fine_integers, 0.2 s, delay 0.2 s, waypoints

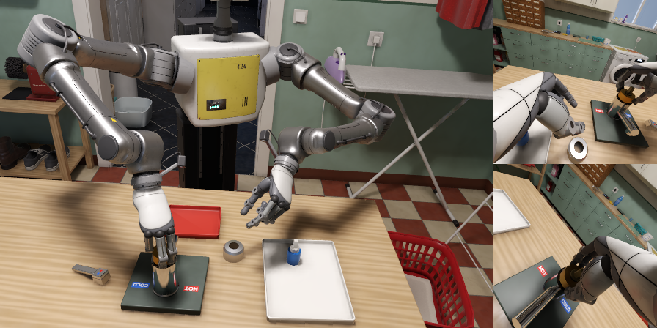R 668 -346 134, -1 -1 -100, 100 -1 -1, 42, tips 14 23 134, 26 80 136, 6 80 135, -11 47 60. L 636 -130 152, -6 -70 -71, -100 8 0, 20, tips 14 -25 134, 16 -76 136, 7 -47 80, -11 -43 71. Base. Camera 1333 -454 773, -78 35 -52, 37 93 6
66778,-34592,13381,-22303,-22098,268,4153,1400,2264,13384,2602,8031,13561,614,8042,13521,-1088,4677,6048,63637,-13015,15192,16781,-18222,6901,2043,1434,-2499,13437,1638,-7593,13576,704,-4732,8030,-1079,-4348,7145,0,0,0

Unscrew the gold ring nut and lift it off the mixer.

66715,-34569,13378,-20752,-23560,62,2694,1481,4405,12855,2410,6591,13268,630,6751,13140,-1087,4627,6036,63607,-12907,15249,16860,-18159,6961,1972,1453,-2592,13393,1615,-7624,13578,695,-4736,7984,-1078,-4348,7174,-22,12,0
